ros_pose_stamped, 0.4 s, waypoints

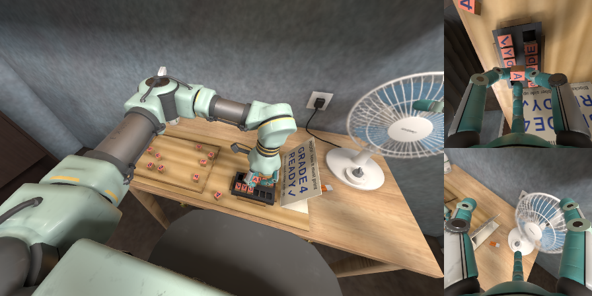R 448 -315 388, 84 36 -41, 33 -93 -15, 142, tips 0 -82 147, 71 41 147, -71 41 147. L 409 -13 86, 0 0 -100, 93 36 0, 22, tips 0 20 147, 18 -11 147, -14 -8 145. Base. Head 16 47. Camera 102 19 547, 66 19 -73, 28 -96 0
right_pose: {position: {x: 0.4480, y: -0.3153, z: 0.3878}, orientation: {x: -0.832, y: -0.104, z: -0.523, w: 0.153}}
right_gripper: {position: 0.1421}
right_thumb: {thumb_x: 0.0000, thumb_y: -0.0818, thumb_z: 0.1467}
right_index: {index_x: 0.0707, index_y: 0.0408, index_z: 0.1467}
right_middle: {middle_x: -0.0707, middle_y: 0.0408, middle_z: 0.1467}
left_pose: {position: {x: 0.4093, y: -0.0127, z: 0.0858}, orientation: {x: -0.565, y: -0.825, z: -0.001, w: 0.002}}
left_gripper: {position: 0.0222}
left_thumb: {thumb_x: 0.0000, thumb_y: 0.0202, thumb_z: 0.1468}
left_index: {index_x: 0.0177, index_y: -0.0111, index_z: 0.1468}
left_middle: {middle_x: -0.0141, middle_y: -0.0079, middle_z: 0.1446}
base: {forward: 0.0000, left: 0.0000, turn_left: 0.000}
head: {pan: 0.285, tilt: 0.815}

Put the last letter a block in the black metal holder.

right_pose: {position: {x: 0.4481, y: -0.3148, z: 0.3879}, orientation: {x: -0.832, y: -0.104, z: -0.524, w: 0.152}}
left_pose: {position: {x: 0.3994, y: -0.0283, z: 0.0631}, orientation: {x: -0.502, y: -0.865, z: -0.001, w: 0.003}}
left_gripper: {position: 0.0077}
left_thumb: {thumb_x: 0.0000, thumb_y: 0.0157, thumb_z: 0.1447}
left_index: {index_x: 0.0143, index_y: -0.0058, index_z: 0.1448}
left_middle: {middle_x: -0.0140, middle_y: -0.0078, middle_z: 0.1446}
base: {forward: -0.0002, left: 0.0001, turn_left: 0.000}
